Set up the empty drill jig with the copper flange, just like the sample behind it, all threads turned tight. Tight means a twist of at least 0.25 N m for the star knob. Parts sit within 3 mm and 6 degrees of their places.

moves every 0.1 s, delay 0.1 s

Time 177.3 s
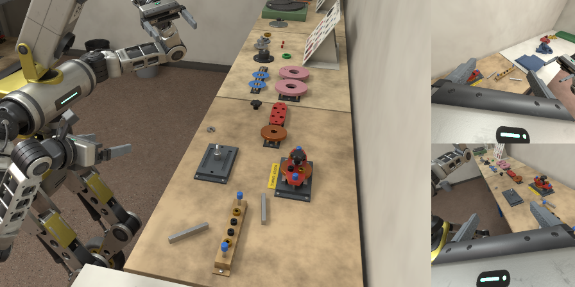C534 R436639454551535579585491449110e369681409 L472594528553530421415514449110e460637611

hold
B500500503
B500500510
B500500520
B500500530
L500500501 B500500540
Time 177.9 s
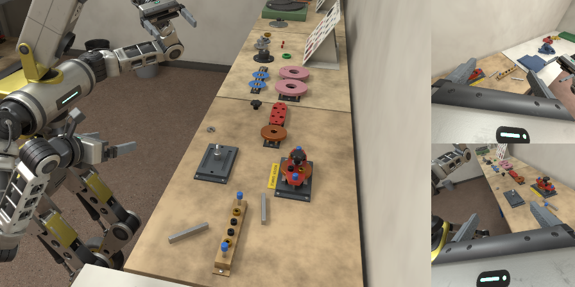C534 R439639457547535581588491453110e373681409 L472594533557530423418514445110e457636614

R501500501 B500500548
L500500501 B500500556
B500500562
B500500568
B500500572
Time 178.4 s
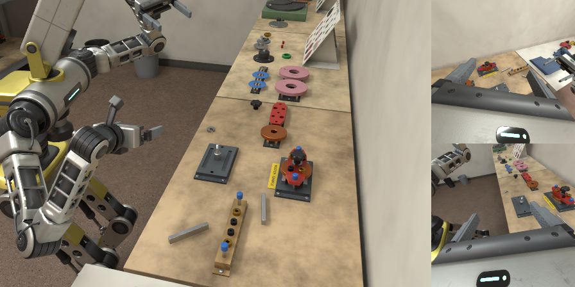C534 R452639475529535589596491472110e396681414 L469594556571530436431514429110e439637631

B500500576
B500500578
L500500501 B500500578
B500500577
B500500575
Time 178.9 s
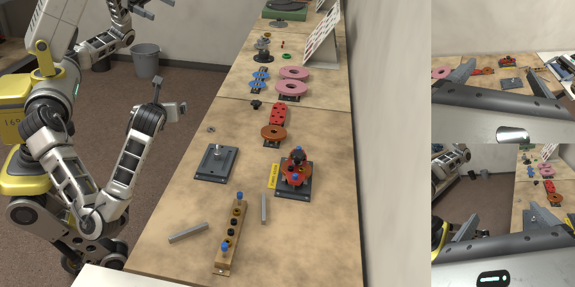C534 R464639503502535594600491501110e428681428 L456594586587530460455514412110e405637648

B500500572
L500500499 B500500568
B500500562
B500500555
B500500547
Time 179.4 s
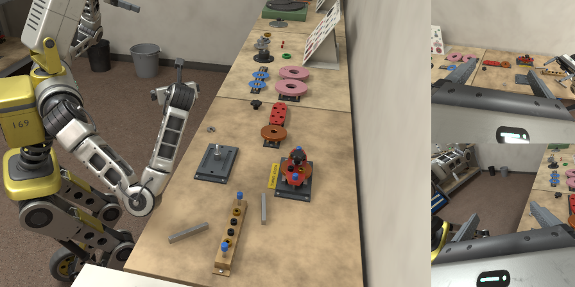C534 R467639530477535591596491527110e452681449 L437594608594529484480514403110e371637655

B500500539
B500500529
R500500499 B500500520
L501500499 B500500510
R500500499 B504500502
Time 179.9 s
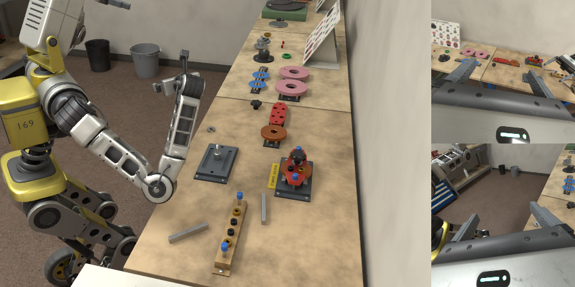C534 R466639543467535587592491539110e462681462 L427594616595529496491514401110e354637655

B514500499
B528500500
B541500500
B551500500
B557500500
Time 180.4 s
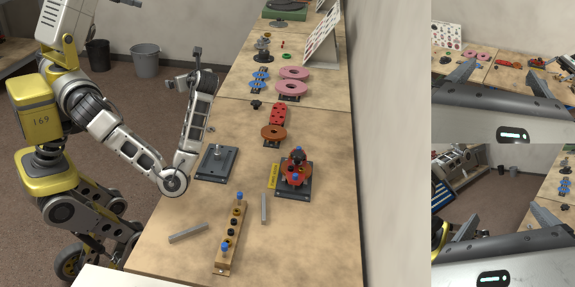C534 R477639550467535588592491538110e471681468 L439594624595529496491514401110e363636661

B560500500
B559500500
B554500500
B546500500
B536500500
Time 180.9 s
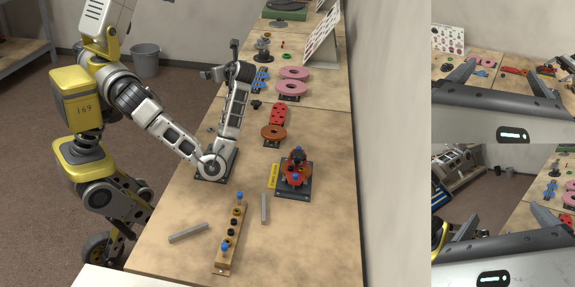C534 R504639567467535587592491539110e498681486 L466594641595530496491514401110e390636678

B523500500
B509500500
B501500495
B498500485
B499500473
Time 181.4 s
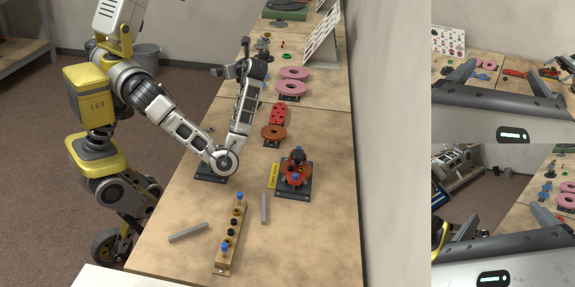C534 R511639571468535588592491538110e507681491 L473594645595529495490514401110e400637684

L502500499 B500500462
R500500499 B501500452
B501500443
R500500499 B501500436
B500500431
